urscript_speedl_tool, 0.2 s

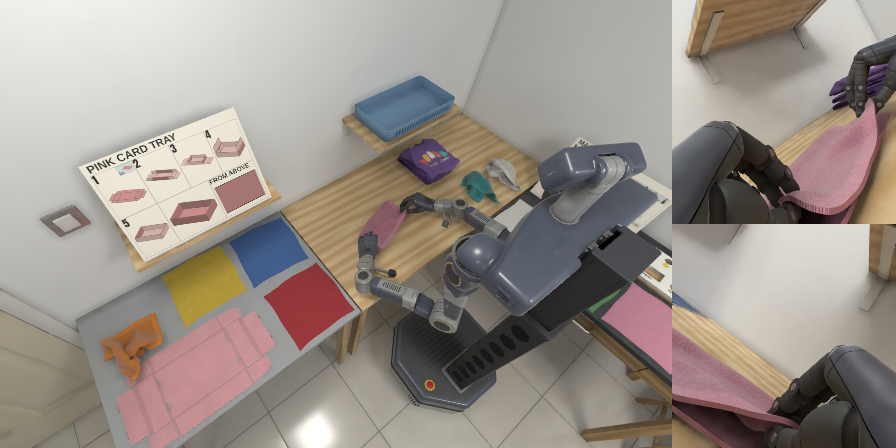R 330 1197 936, -66 74 14, -69 -67 29, 0, tips 16 39 125, 22 53 126, 4 54 126, -12 48 122, -28 50 109. L 186 1198 764, 21 73 65, -1 67 -74, 2, tips 15 -42 123, 21 -59 125, 4 -58 125, -13 -55 122, -27 -56 109. Base. Camera 1225, 2 81 58, 100 -2 0

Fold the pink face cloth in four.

speedl(in_tool([0.003, 0.021, -0.008, 0.00, 0.00, 0.00]), a=5) # right
rq_move(219) # right
set_thumb([-0.002, -0.108, 0.016]) # right
set_index([0.003, 0.094, 0.013]) # right
set_middle([-0.001, 0.066, 0.006]) # right
set_ring([0.000, 0.055, -0.003]) # right
set_little([0.001, 0.061, 0.000]) # right
speedl(in_tool([0.001, -0.020, -0.006, 0.00, 0.00, 0.00]), a=5) # left
rq_move(202) # left
set_thumb([-0.005, 0.081, 0.016]) # left
set_index([0.001, -0.051, 0.008]) # left
set_middle([0.000, -0.039, 0.008]) # left
set_ring([0.000, -0.024, -0.005]) # left
set_little([0.005, -0.026, 0.000]) # left
set_base([0.000, 0.000, 0.00])
